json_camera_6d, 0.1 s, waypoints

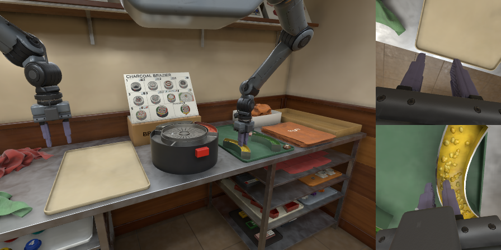R 289 98 1023, 1 95 30, -91 13 -39, 17. L -416 50 627, 2 95 30, 85 -17 49, 44. Base. Camera 448, -1 -95 -30
{"right": {"position": [0.289, 0.098, 1.023], "rotation": [0.415, 0.266, -0.870, -0.910, 0.134, -0.393], "gripper": 0.017}, "left": {"position": [-0.416, 0.050, 0.627], "rotation": [-0.521, -0.247, 0.817, 0.853, -0.169, 0.493], "gripper": 0.044}, "base": [0.000, 0.000, 0.000]}

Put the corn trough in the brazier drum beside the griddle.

{"right": {"position": [0.288, 0.098, 1.022], "rotation": [0.407, 0.268, -0.873, -0.913, 0.132, -0.385], "gripper": 0.000}, "left": {"position": [-0.416, 0.051, 0.628], "rotation": [-0.528, -0.248, 0.812, 0.849, -0.167, 0.501], "gripper": 0.044}, "base": [0.000, 0.000, 0.000]}
